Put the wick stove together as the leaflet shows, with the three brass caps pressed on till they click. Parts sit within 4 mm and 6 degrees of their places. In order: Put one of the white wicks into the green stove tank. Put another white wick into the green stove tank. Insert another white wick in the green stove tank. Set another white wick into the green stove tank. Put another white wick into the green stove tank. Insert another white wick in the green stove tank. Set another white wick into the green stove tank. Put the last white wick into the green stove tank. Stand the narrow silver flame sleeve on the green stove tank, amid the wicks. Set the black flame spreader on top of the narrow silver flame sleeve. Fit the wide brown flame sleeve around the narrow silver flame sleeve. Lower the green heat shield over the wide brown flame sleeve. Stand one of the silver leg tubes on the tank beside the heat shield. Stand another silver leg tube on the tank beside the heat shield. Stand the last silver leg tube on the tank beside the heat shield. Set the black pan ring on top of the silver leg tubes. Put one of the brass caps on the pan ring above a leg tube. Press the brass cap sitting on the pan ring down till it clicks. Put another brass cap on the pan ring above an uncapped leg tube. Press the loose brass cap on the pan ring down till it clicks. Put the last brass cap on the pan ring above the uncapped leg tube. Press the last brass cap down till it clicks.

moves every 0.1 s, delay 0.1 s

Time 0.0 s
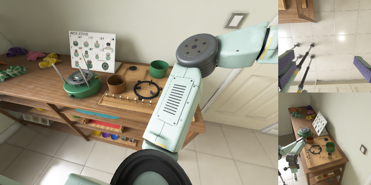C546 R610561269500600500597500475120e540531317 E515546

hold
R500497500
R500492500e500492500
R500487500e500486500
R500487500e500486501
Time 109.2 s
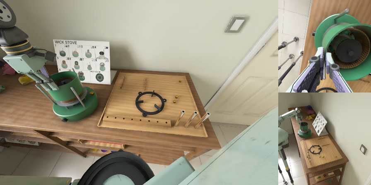C546 R407572327500600500484500599003e409541242 E472546

R500508500
hold
hold
hold
R500501500502500500500
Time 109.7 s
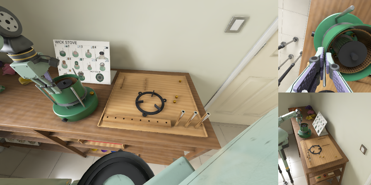C546 R407573327500600501484499599003e408542241 E472546

R500503500503500500500
R500504499504499500500
R500505499503500500500
R500504500502500500500
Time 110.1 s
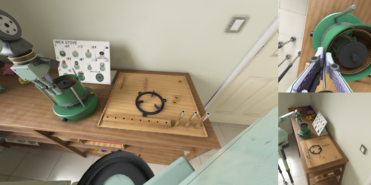C546 R406576327500600505484495599003e408544238 E472546

R500502500
hold
R500500500
hold
R500499500500500500510
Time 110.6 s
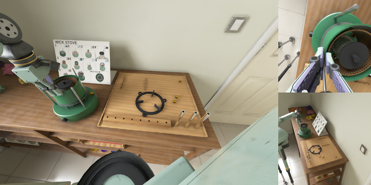C546 R406576327500600505483495598003e407544238 E472546

R500500500500500500506
hold
hold
hold
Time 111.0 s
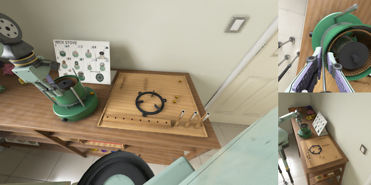C546 R406576327500600505483495598012e407544238 E472546

R501492499
R503480499
R515475496500501500500
R534476490500502500500
R549483485499502500500
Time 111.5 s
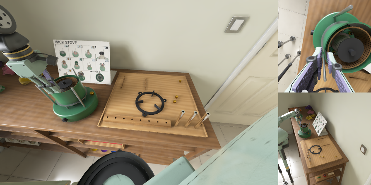C546 R414567324500600505485495599012e410539237 E472546

R556493484499502500500
R561498483499503500500e507488491
R561500482499503499500e507487494
R562501482499503499500e506488499
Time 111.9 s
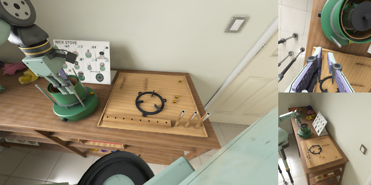C546 R436565318499600504488495599012e413534234 E472546

R562501482499503499500e499498511
R561502484e499498518
R562503486499502498500e504491521
R563504489499503498500e503493533
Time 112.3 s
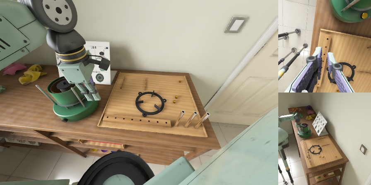C546 R467565310499600504492496600012e414531240 E472546

R564505491499503499500e503497551
R563508495499503499500e506499563
R564510498499503499500e512503576
R564510501499503499500e521508585
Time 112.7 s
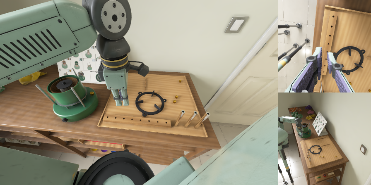C546 R491568308499600503496497600012e417529267 E472546

R563511502499503499516e532511585
R563512502499503499500e542509578
R563511502499503499500e549507568
R563511502e555508561
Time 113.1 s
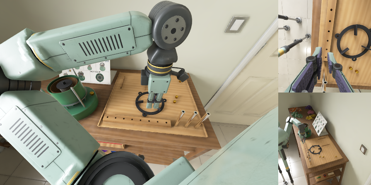C546 R522573309499600501502499600022e435532301 E472546

R562512502500502498500e559513555
R555510502500502498500e552509540
R540508502500502499500e538501522
R524508501e522499511
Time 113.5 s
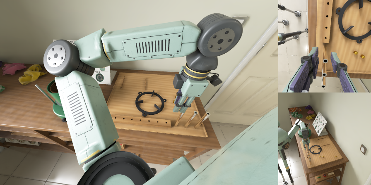C546 R543577310499600500504500600028e457534318 E472546

R510511500e506503505
R503510501e500504502
hold
hold
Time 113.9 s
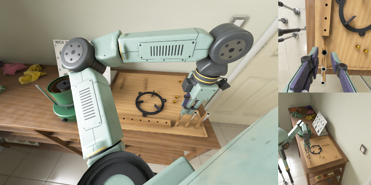C546 R547581310500600501505499600028e459535320 E472546

R500502500
R499512500
R499524500499500500500
R500535500e500530515
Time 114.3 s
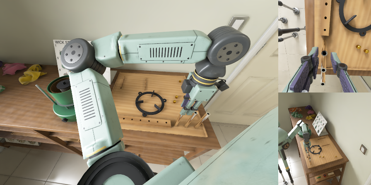C546 R547584310500600501505499600028e458537321 E472546

R500539500e501535517
R500532500
R500520500501500500480
R500509500
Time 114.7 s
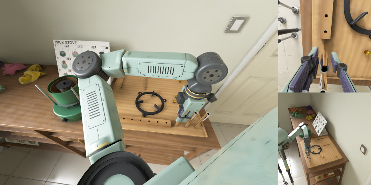C546 R547600310500600500505500600027e458547325 E472546

R500502500
hold
hold
hold
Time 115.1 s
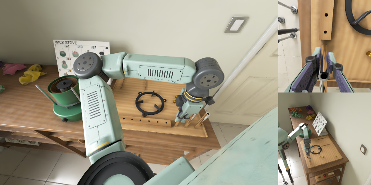C546 R547600310500600500505500600014e458547325 E472546

R500498500
R500488500
R500475500
R500463500
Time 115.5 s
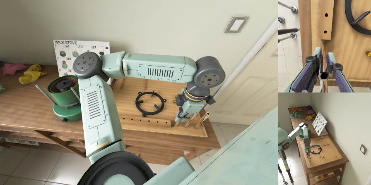C546 R547595310500600501505499600014e458545324 E472546

R500455500
R497452500
R492453501
R480457502
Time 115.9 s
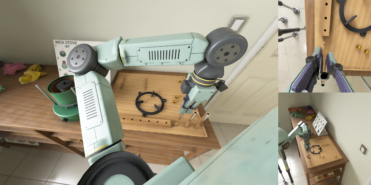C546 R546577310500600501505499600014e458537321 E472546

R467463504499499500500
R453474506499498500500e465508485
R443484507500498501500e453509475
R439490507500498501500e447501461
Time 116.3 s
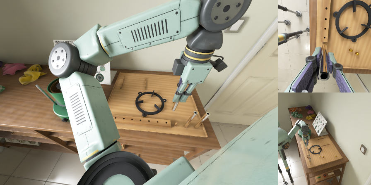C546 R526562312501600500503500600014e443538312 E472546

R439491506500497501500e448497451
R439492506500497501500e452497446
R438492507500498501500e459497443
R438492507500498501500e466497441
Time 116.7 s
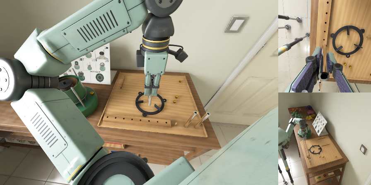C546 R499558315501600500499500600014e422537289 E472546

R439492507500498501500e473496441
R438491507500498501500e480498447
R437491507500497501500e485498450
R439492507500497501500e492493451
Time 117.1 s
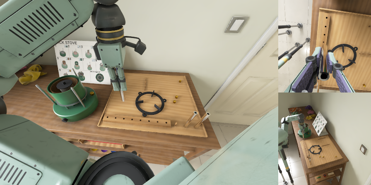C546 R472554318501600500496500600014e413537266 E472546

R437491507500497501500e497490453
R439491507500498501500e501489461
R437492508500498501500e504489468
R437493508500498501500e505489476
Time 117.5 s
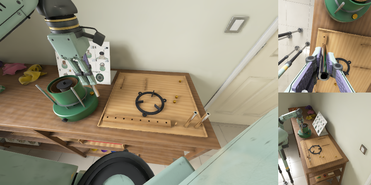C546 R445550320501600500492500600014e413532248 E472546

R437493509501497501500e505491484
R438494509502497501500e503495491
R439496510502498501500e502498498
R438497513501498501500e503494507
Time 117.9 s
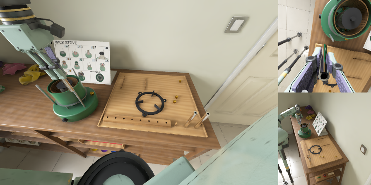C546 R418547324502600501489499599014e414530244 E472546

R439499516499498502500e506491517
R439500518499498502500e506492524
R441501518500498502500e505496529
R450501514501498502500e504498527
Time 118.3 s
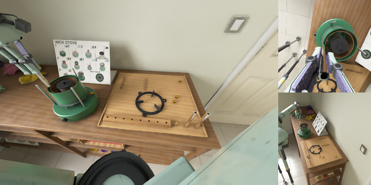C546 R392546331502600500486500599014e416527255 E472546

R463502510501498502500e503499522
R479504507
R490507504500499501500
hold
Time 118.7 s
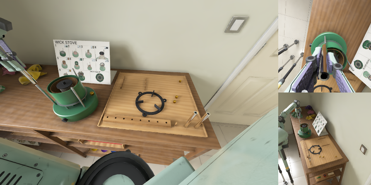C546 R382548333500600501484500599014e417528261 E472546

hold
hold
hold
R500502501499500500500
R500503501
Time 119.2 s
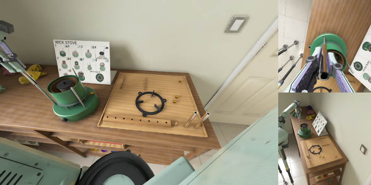C546 R381549334500600500483500599014e416528261 E472546

R500505501
R500505500
R500506500
R500506500
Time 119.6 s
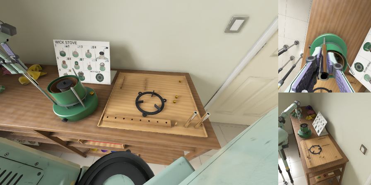C546 R381551334500600499483501599014e416529260 E472546

R500505500
R500504500
hold
hold
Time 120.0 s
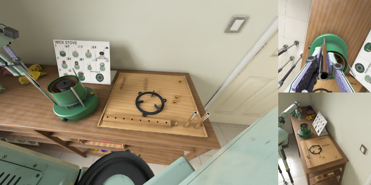C546 R381553334500600500483500599014e415530259 E472546

hold
R500510500
R500520500
R500528500
R500532500
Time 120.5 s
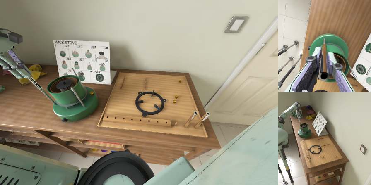C546 R381559334500600500483500599014e413533256 E472546

R500534500
R500534500
R500534500
R500532500
